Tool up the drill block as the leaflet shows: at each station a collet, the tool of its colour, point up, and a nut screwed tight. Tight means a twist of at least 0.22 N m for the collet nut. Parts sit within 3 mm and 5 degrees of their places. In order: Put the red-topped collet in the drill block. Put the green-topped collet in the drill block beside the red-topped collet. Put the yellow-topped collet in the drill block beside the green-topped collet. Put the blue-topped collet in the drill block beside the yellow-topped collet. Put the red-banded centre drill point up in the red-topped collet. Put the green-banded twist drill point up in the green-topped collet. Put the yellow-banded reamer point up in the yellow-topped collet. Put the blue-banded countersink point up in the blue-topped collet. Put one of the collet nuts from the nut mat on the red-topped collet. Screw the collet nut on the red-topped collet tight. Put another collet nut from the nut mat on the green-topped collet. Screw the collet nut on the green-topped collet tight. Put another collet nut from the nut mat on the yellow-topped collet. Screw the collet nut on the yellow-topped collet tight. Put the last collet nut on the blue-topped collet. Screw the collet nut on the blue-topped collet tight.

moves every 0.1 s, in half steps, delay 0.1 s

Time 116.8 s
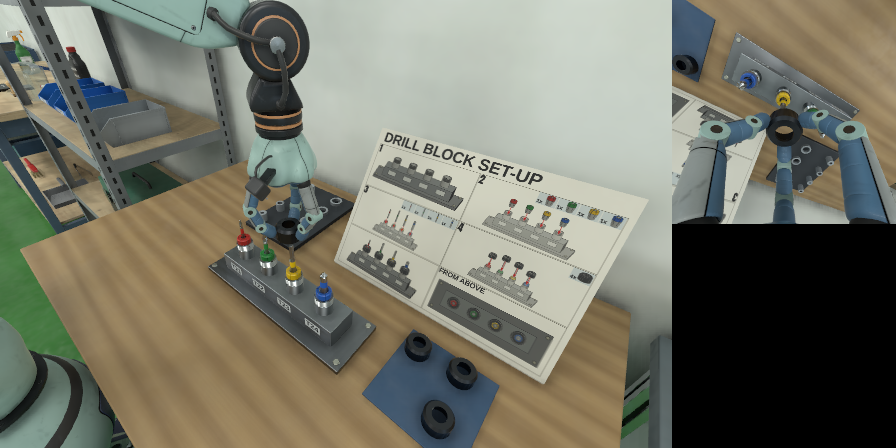C536 R478571353501600499416501554036t500474646i524513646m479512646e400483323

R416486569502440502500
R417492566500440502500
R429506558500446502500
R444522545502456502500
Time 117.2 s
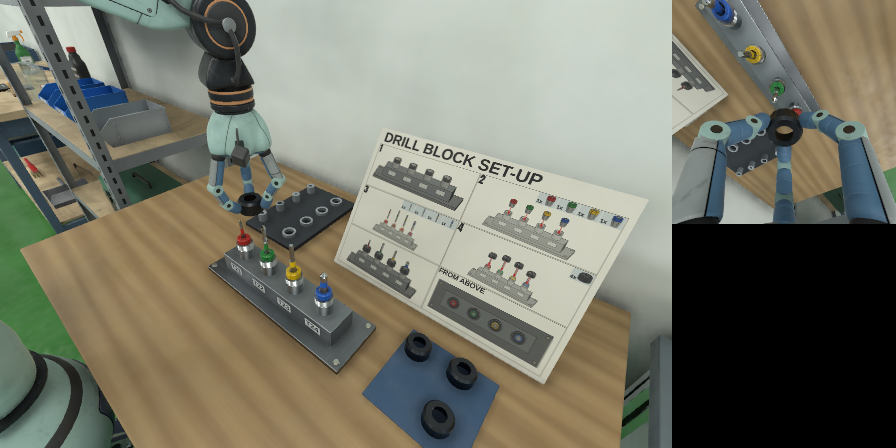C536 R461570367501600499401501513036t500474646i524513646m479512646e392481321

R467534526502470502500
R485536511500484502500
R496526504500494502500
R500514502
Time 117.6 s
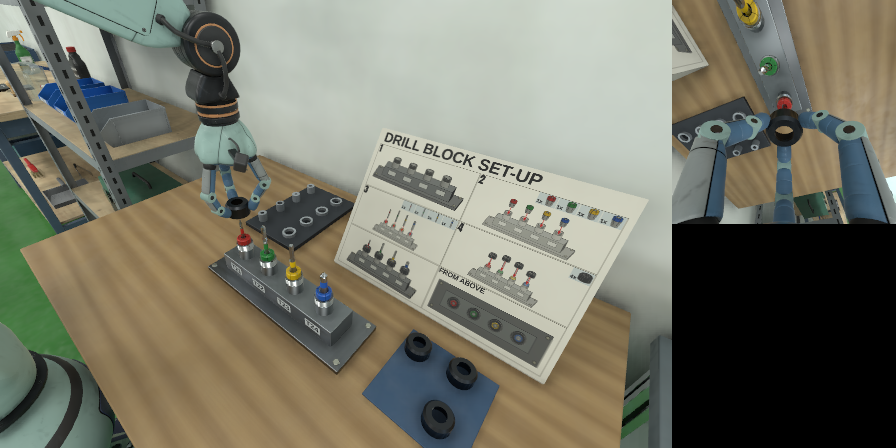C536 R456577371500600499400500498036t500474646i524513646m479512646e393481322

Ri484488492m514491493
hold
hold
R500506500
R500516502
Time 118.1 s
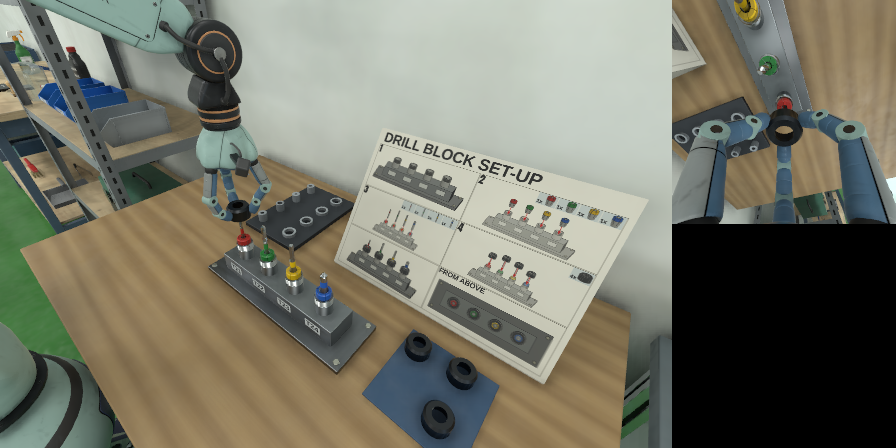C536 R456577371500600500400500498036t500474646i524513646m479512646e393481322

R500528502
R500538502
R500542500
R500542500
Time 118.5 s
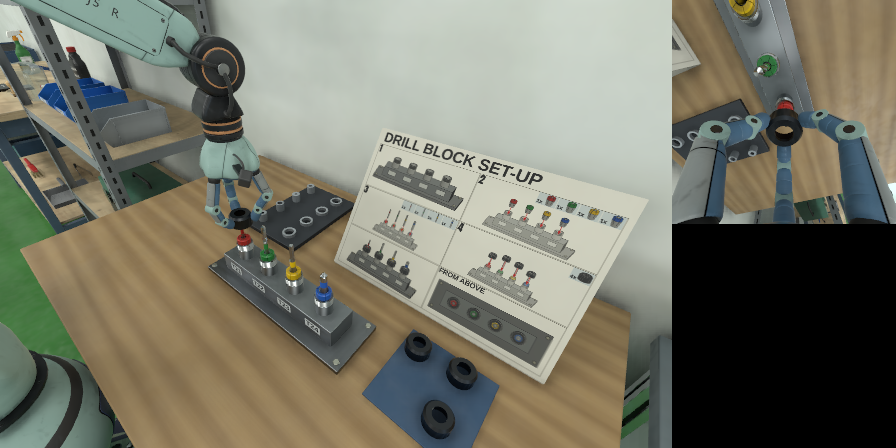C536 R456584371500600500400500498036t500474646i524513646m479512646e396482324

R500536500
R500528500
R500520498
R500512498
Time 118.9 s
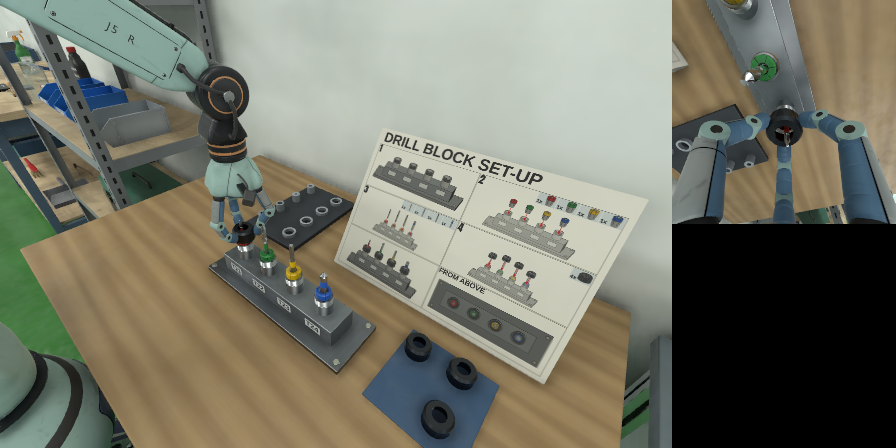C536 R456592371500600500400500498036t500474646i524513646m479512646e398483326

R500508500
R500508500
R500508500500512500500
R500508500500524500500
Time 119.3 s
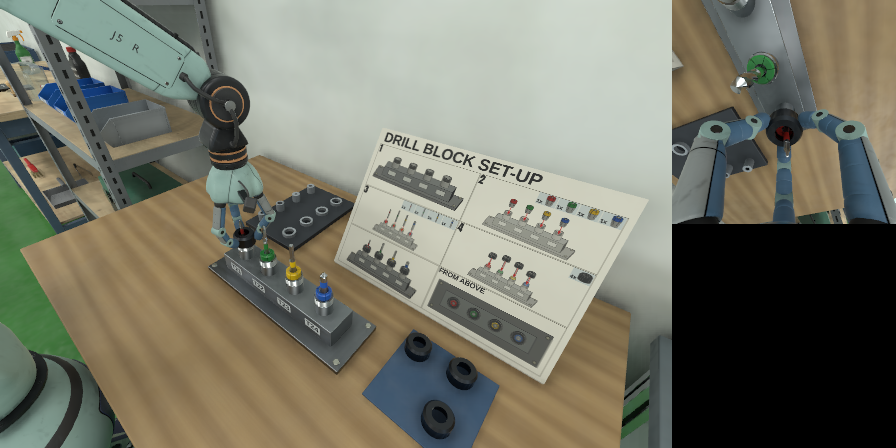C536 R456594371500600500400500499036t500474646i524513646m479512645e399483327

R502506500500530498500
R502506500500536500500
R502506500500538500500
R502506500500534500500i483490492m513489493
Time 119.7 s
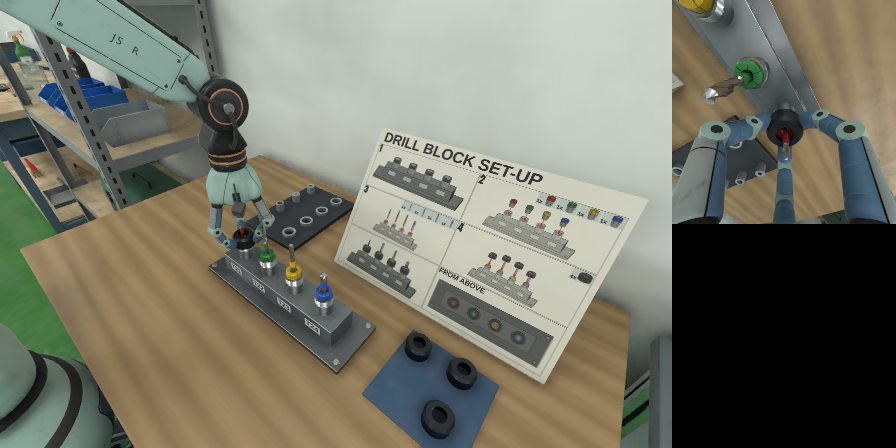C536 R456594371500600500403500523036t500475646i524513646m479513645e399483327

R500504500500522500500
hold
hold
Rt500510496i487492494m510492495
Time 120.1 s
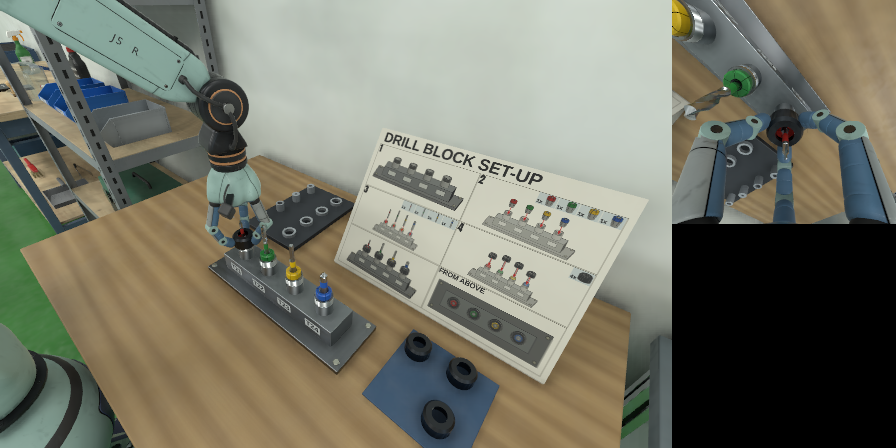C536 R456594371500600500406500535036t500474646i524513646m479513645e399483327

R502500500t500503499i495497499m504497499
R502498500t500499500i501500500m499500500
R500496500t500497500i503501500m497501500
R500488498t500497500i502501500m497501500
R498478498t500500501i498499499m500499500
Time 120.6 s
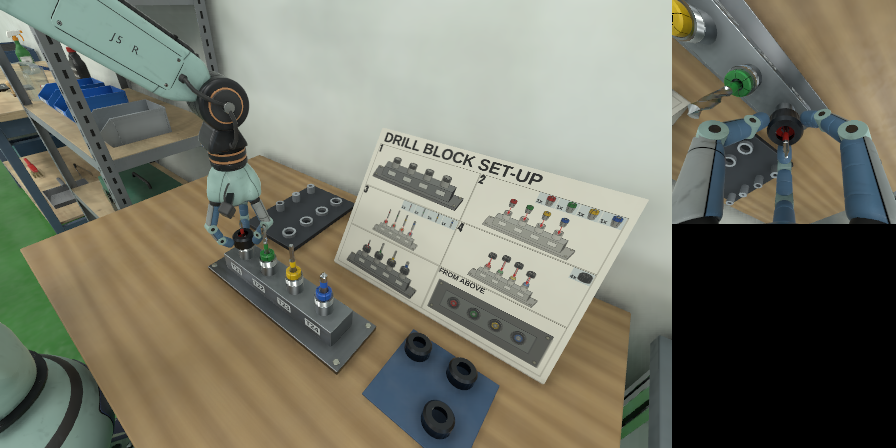C536 R456593371500600500407500535041t500472646i527515646m476514646e398483326

R498478498t500501500i497499500
R500482500500496500500
R502488500500478500500t500509500i492496501m507496501
R500492500500458500500t500511501i490495501m509495501
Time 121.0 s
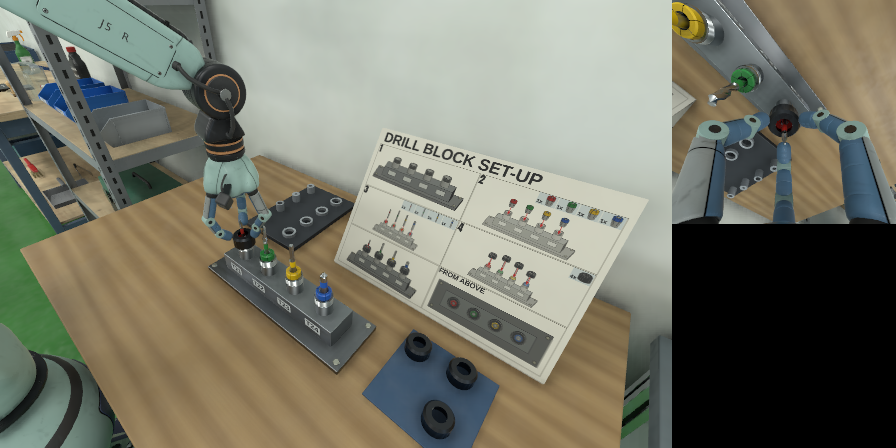C536 R456589371500600500404500529036t500474646i523513647m478513646e397482325

R500496500500450500500t500511500i490494500m509495500
R500500500500448500500t500501499i497498499m502499499
R500502500500448502500t500501500i498499500m501499500
R500504500500448502500t500499500
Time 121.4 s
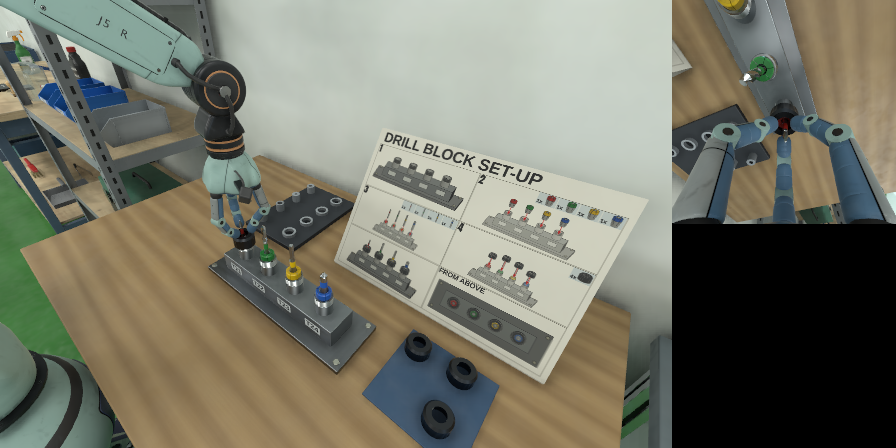C536 R456589371500600500400500490019t500482646i515509647m485509646e397482325

R500504500500448500500
R500504500500452500500
R500502500500470500500i500500499
hold
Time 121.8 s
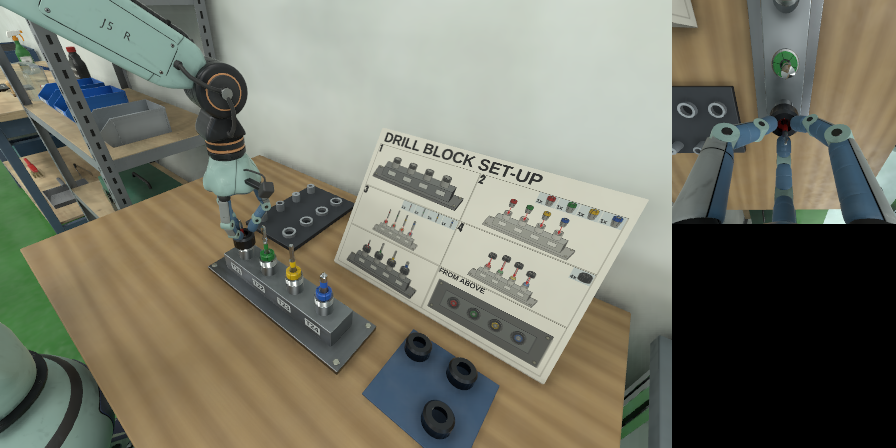C536 R456589371500600500409500459018t500482646i515509647m485508647e397482325

hold
R498500500500500500500
R500502500
R500510500
R500516500500508500500
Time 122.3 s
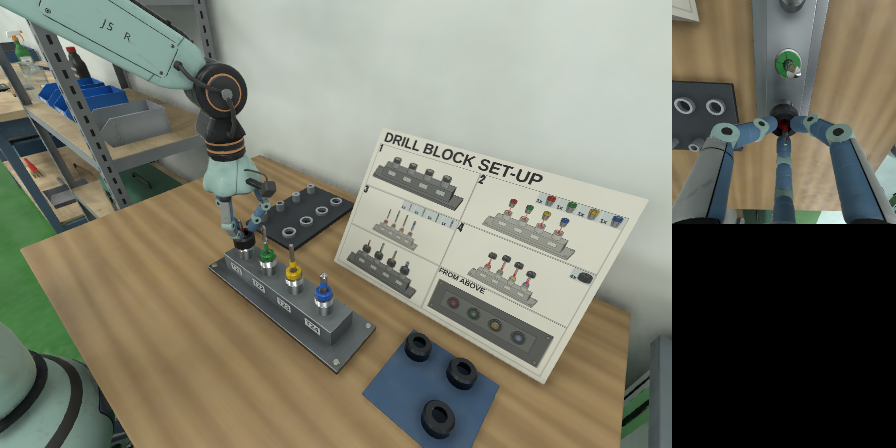C536 R456590371500600500409500459018t500482646i515509646m486508646e397482326

R500518500500550500500
R502516500500596500500i500501501m499501501
R502516498498618500500t500502499i498500500m501499500
R500516498498620500500t500506498i494498498m505496498
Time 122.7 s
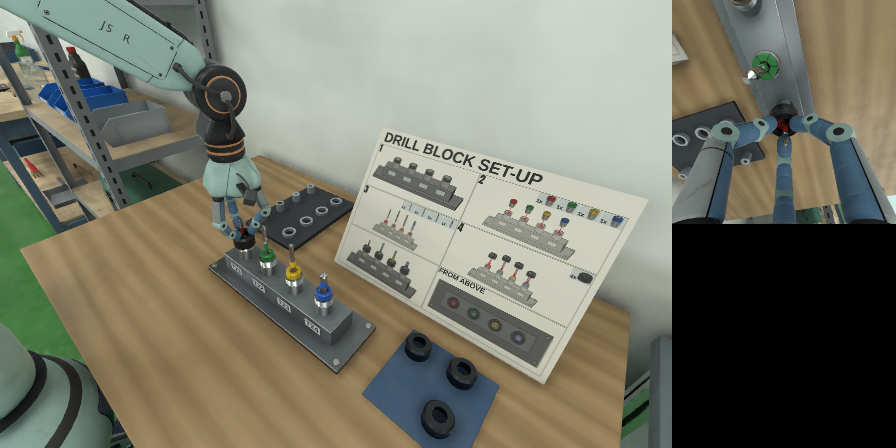C536 R456590371500600501401500515017t500482646i515507645m486509645e397482325

R500516500498622500500
R500514500498622500500t500505498
R496514500498622502500
R494512502500622502500
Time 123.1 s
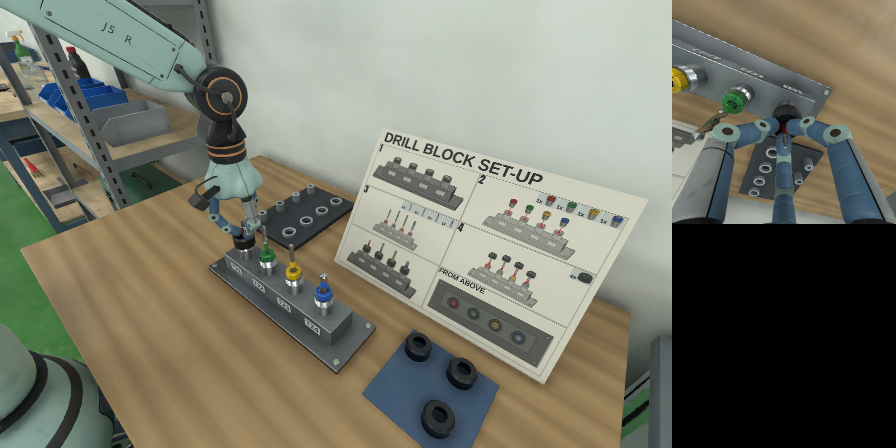C536 R457590370501600500450501586009t500485645i510506644m491505643e397482326

R496512502500624502500
R496512504500622502500
R496512504500622502500
R498512504500622500500
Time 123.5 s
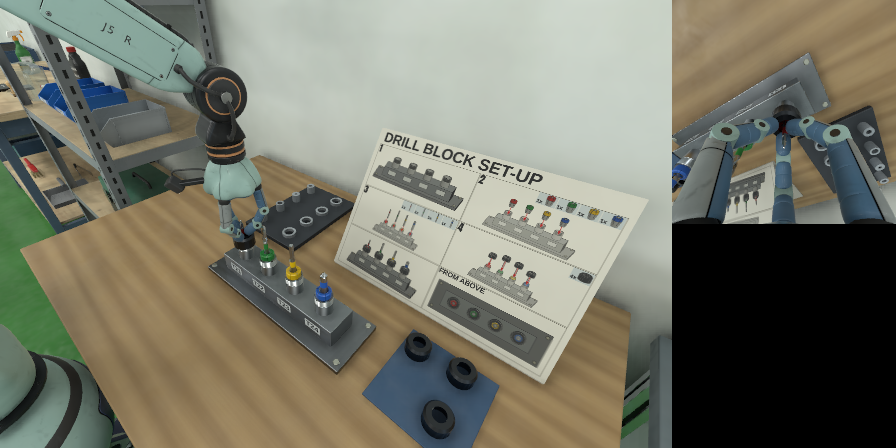C536 R456591370500600499537501593009t500484645i510506644m491504643e397482326

R500512506502622500500
R500512506502624500500
R502512506500624500500
R504512504500622498500
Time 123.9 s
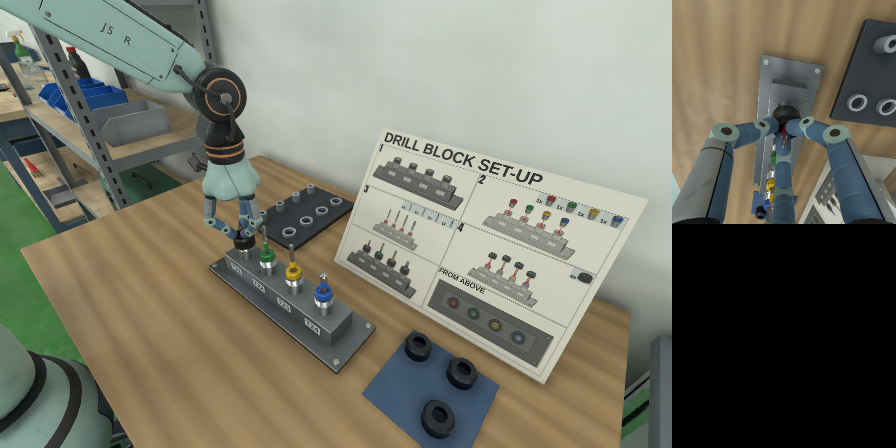C536 R455591370499600499596501528008t500484645i510506644m491504643e398483326

R504512504500620498500
R504512502500620498500
R504512502500622498500
R504512502498624496500
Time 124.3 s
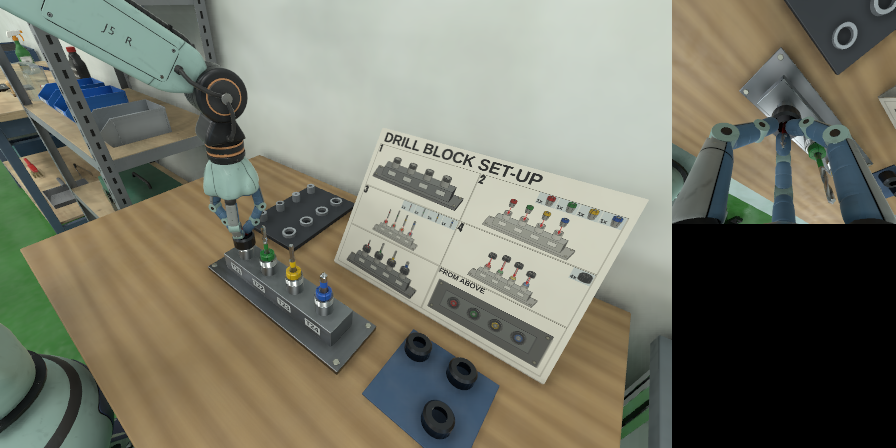C536 R455591371499600500582501443008t500484645i510506644m491504643e398483326

R506510500498622498500
R506512498498622498500
R504512498498622498500
R502512496498622500500
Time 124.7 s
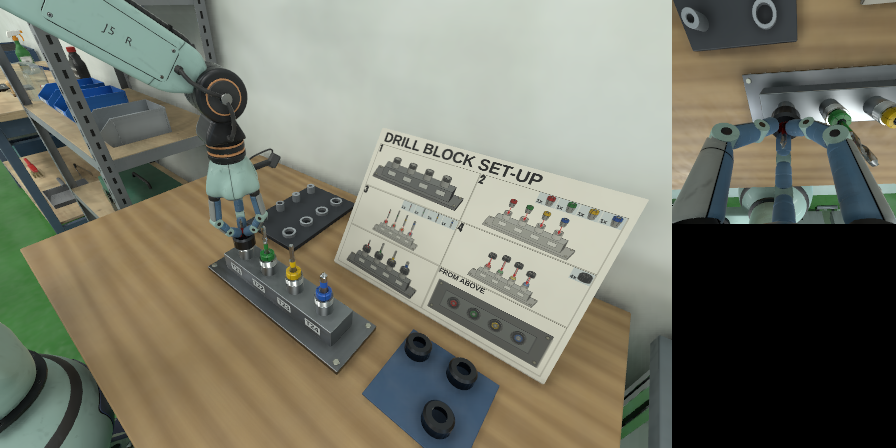C536 R456591371500600501507501400008t500485645i509506643m491505644e397482326

R502510496496622500500
R500510496496614500500
R500502496496572500500
R498494496498520502500
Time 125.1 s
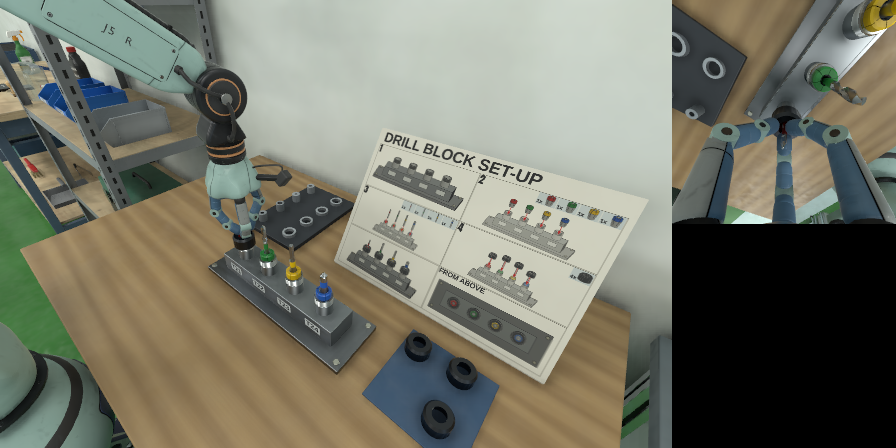C536 R456591371501600501437501422008t500484645i509506644m491505644e397482326

R498494496498460502500t500498502i506503503m494504503
R500498498500414500500m494504503
R500500500500394500500
R500500500500390500500t500499500i502501501
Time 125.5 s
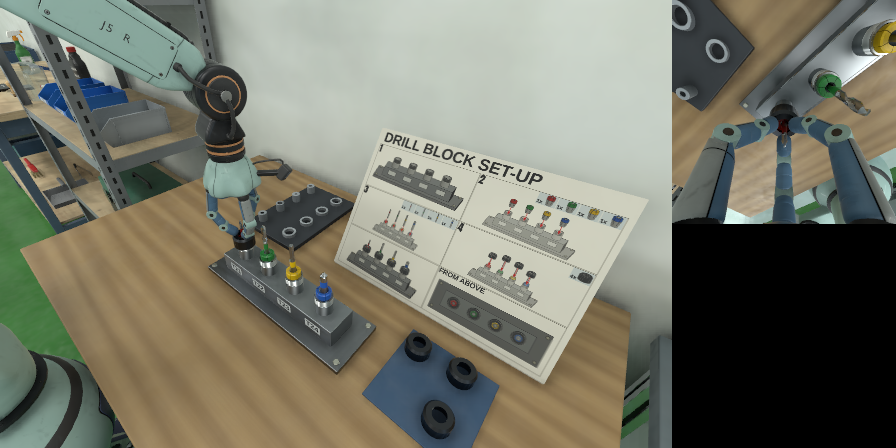C536 R456590371500600500483500401017t500483647i514508646m486508646e397482325

R500500500502390500500
R500500500502390500500
R500500500500390500500
R500500502500388500500
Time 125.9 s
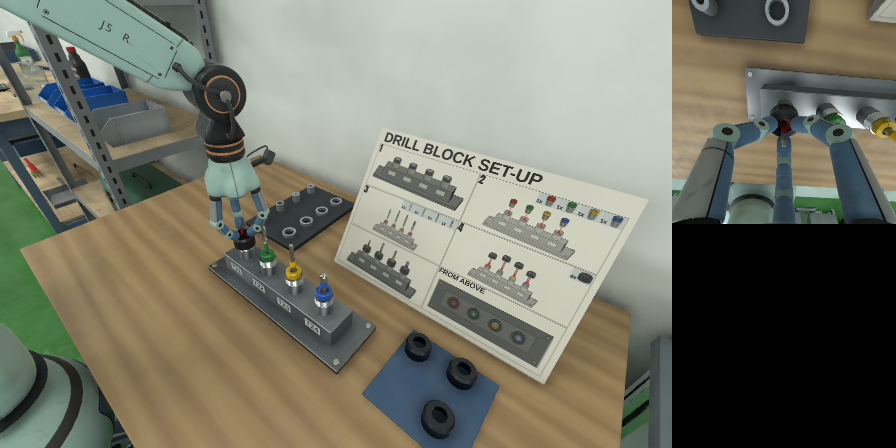C536 R456590371500600500561500421018t500483646i515509647m485509647e397482325

R500500500500390502500
R500500500502390502500
R502500500502390500500
R500500500500390500500
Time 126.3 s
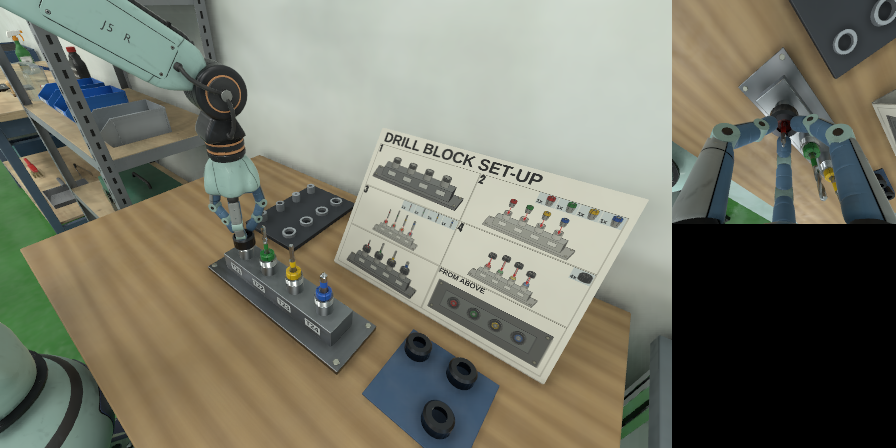C536 R456590371500600500600500492018t500483646i515509647m485509647e397482325

R500500500500390500500
R500502500502390500500
R500502500502390500500
R500500500500390500500
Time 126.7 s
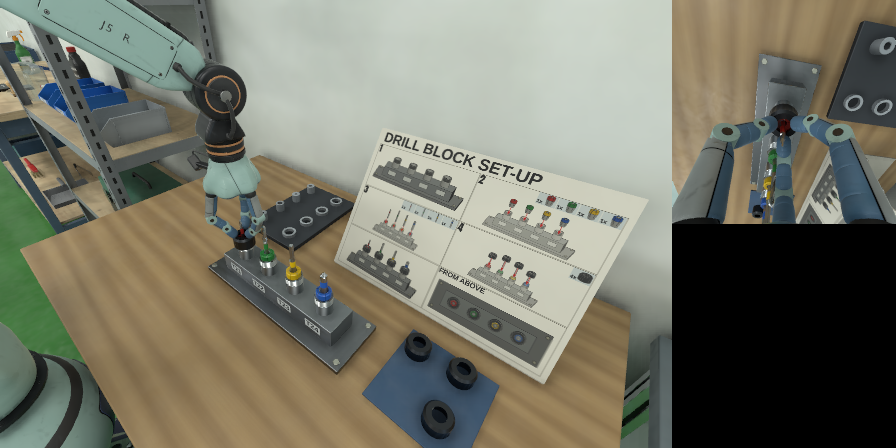C536 R456590371500600501575499567018t500483646i515509646m485508646e397482325

R500500500500388500500
R500500500500388500500
R500500500500390500500
R500500500500390500500
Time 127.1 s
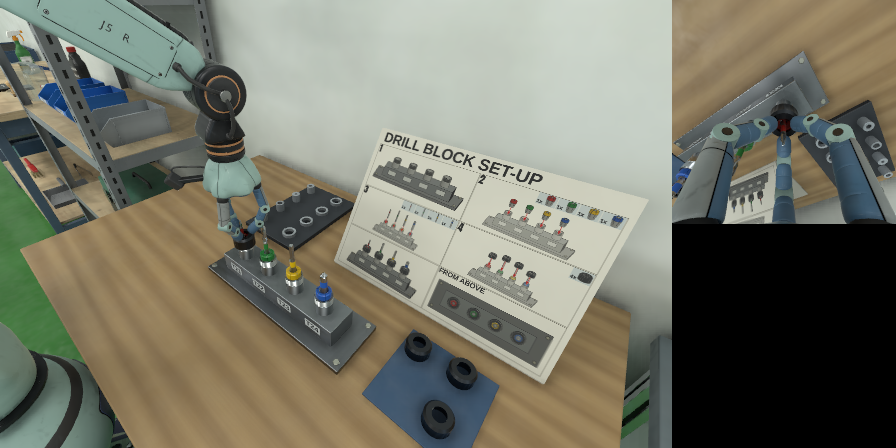C536 R456590371500600500501500600018t500483646i515509646m485509647e397482325

R500500500500390500500
R500500500500390500500
R500500500500390500500
R500500500500396500500
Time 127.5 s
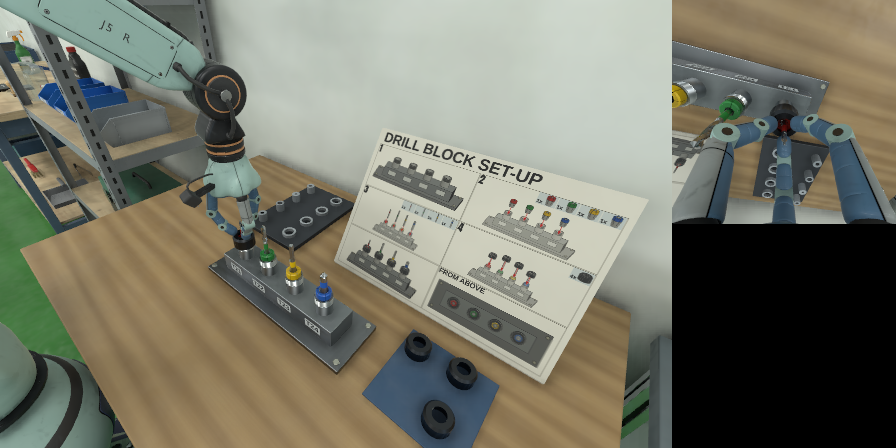C536 R456590371500600500428500569018t500483646i515509646m485509647e397482325

R500500500500434500500
hold
R500500500500496500500
hold
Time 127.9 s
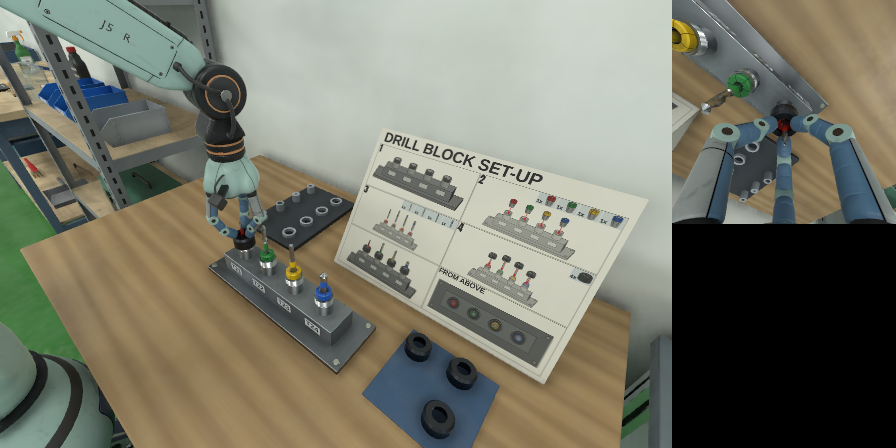C536 R456590371500600500410500545018t500483646i515509646m485509647e397482325

hold
R500510500
R500516500500508500500
R500516500500546500500
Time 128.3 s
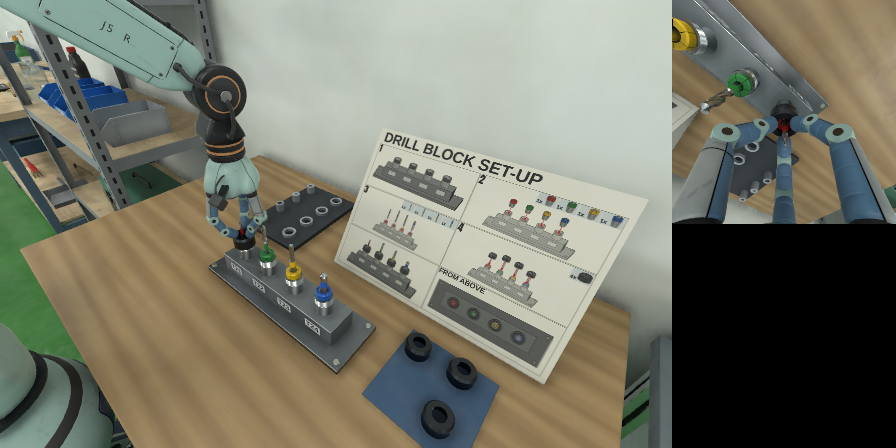C536 R456590371501600500411500546018t500483646i515508646m486508646e397482326

R500516498498588500500
R500516498498608502500
R500516500498612502500i500502502
R500516500498612500500i500503502m498500502
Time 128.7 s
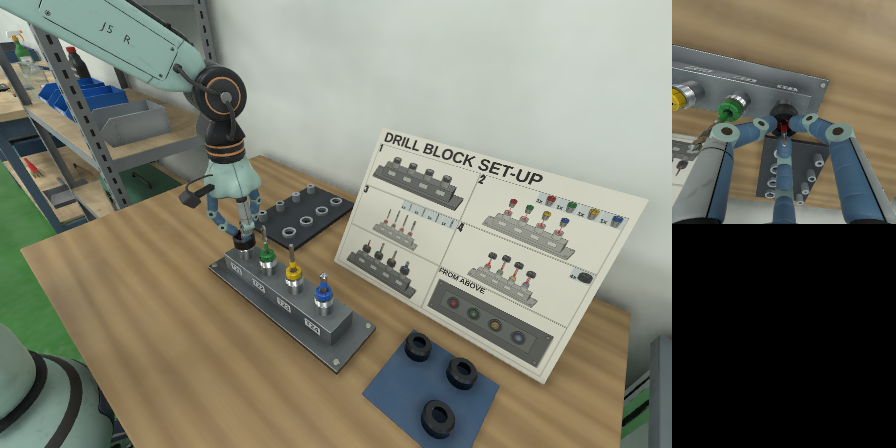C536 R456590371500600501463500593017t500482646i515507645m486509645e397482326

R500516500498614500500t500501500
R500516498498612500500i501504502
R500516498498612502500m498501503
R500516500498612502500i501505503
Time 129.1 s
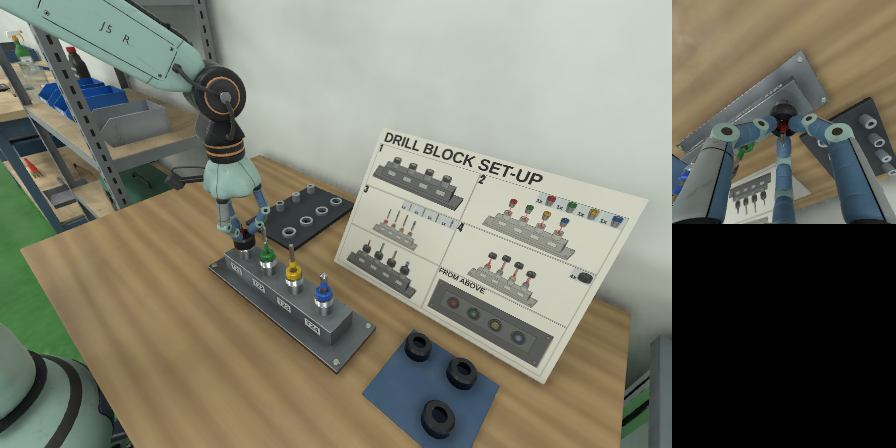C536 R456590371501600501544499590017t500482647i514507646m486508646e397482325

R500516500498612502500t500502500m497501503
R498516500498612500500
R498516500498612502500i502506503
R498518500498612502500
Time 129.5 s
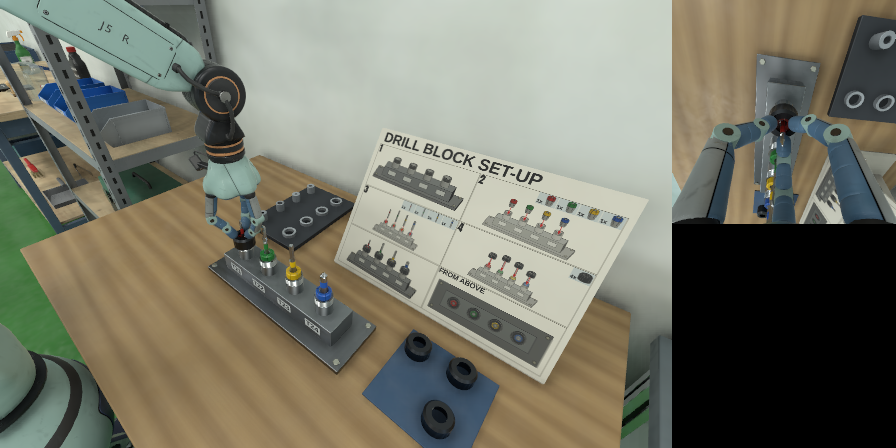C536 R456590371501600500596499528017t500483647i513507646m486508646e397482325

R500518500498612502500t500502499i503506502
R500518500500612502500m497502503
R500518500500614502500i504507503
R500518500500612502500
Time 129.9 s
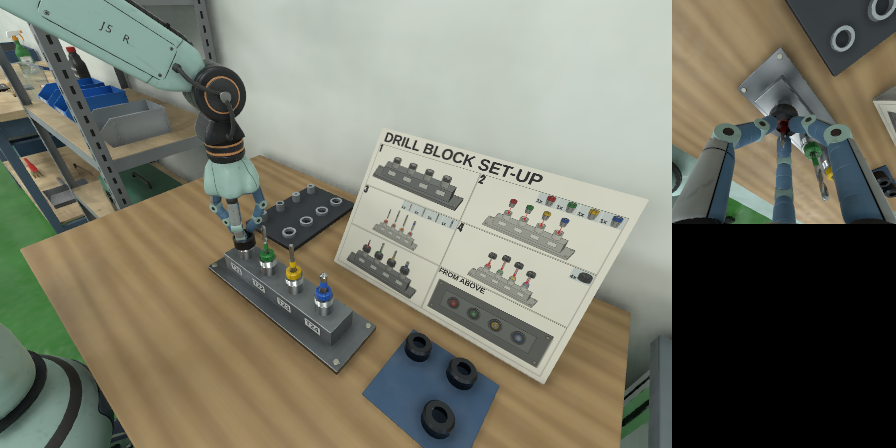C536 R456590370501600500586500448016t500483647i513508646m486509646e397482326

R500518502498612500500i505507503m496502503
R500518502498612500500
R500518500500612500500
R502518500502614500500i506506503
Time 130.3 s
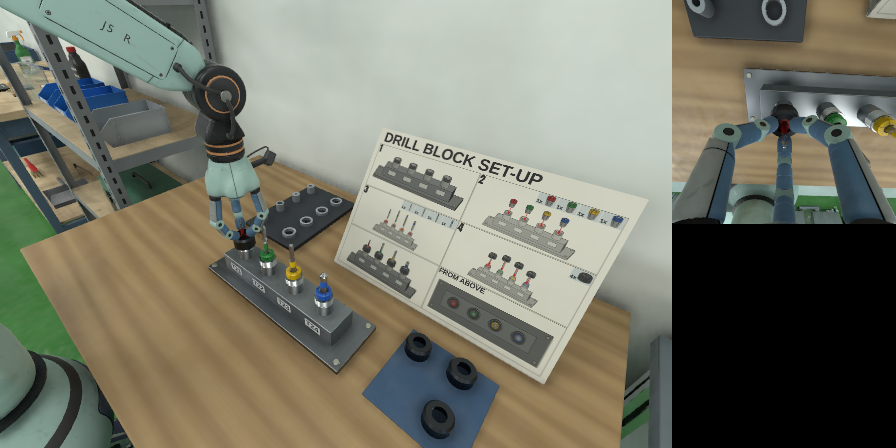C536 R456590371501600499521499402016t500484647i513509646m486509647e397482326

R502518500500614500500m495501503
R502518500500612500500t500499500
R500516500500604500500i507506503
R500508500500564500500
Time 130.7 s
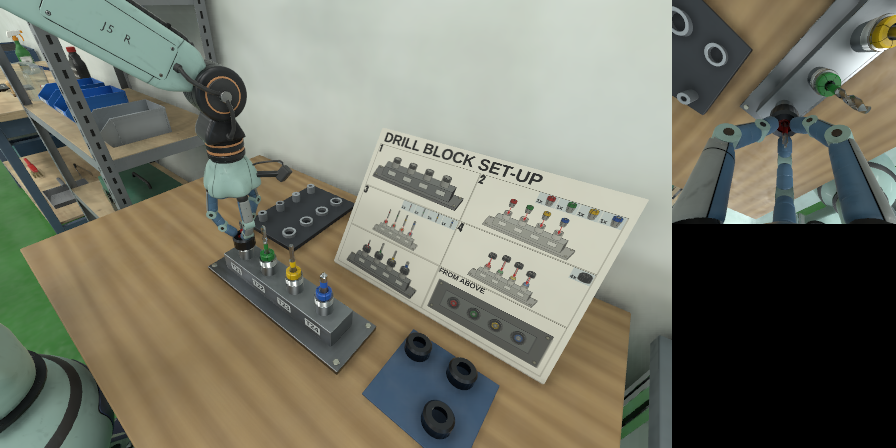C536 R456590371500600500443500418017t500483646i514509646m486509647e397482326

R500502500500518500500
R500500500500460500500m494500502
R500502500500414500500i501499500
R500502500500394500500i497496498
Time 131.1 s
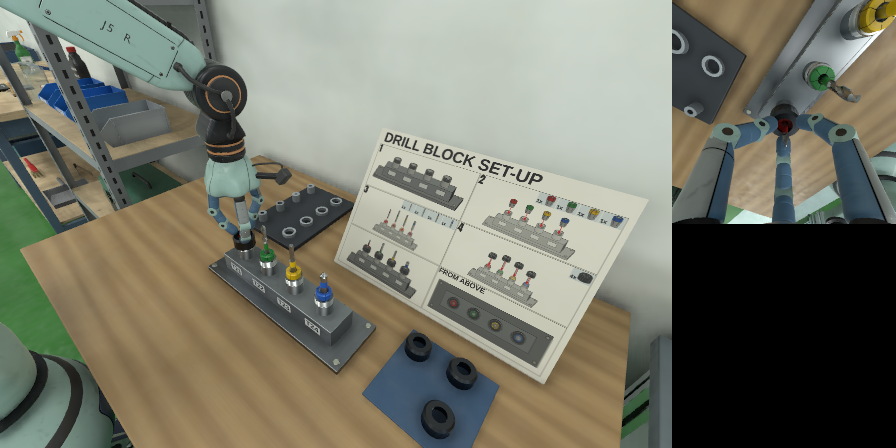C536 R456590371500600500463500407024t500483646i520514649m483507648e397482325

R500502498500390500500i496495498
R500502498502388500500m501501499
R500500500502390500500i498498499m504500498
R500500500500390500500
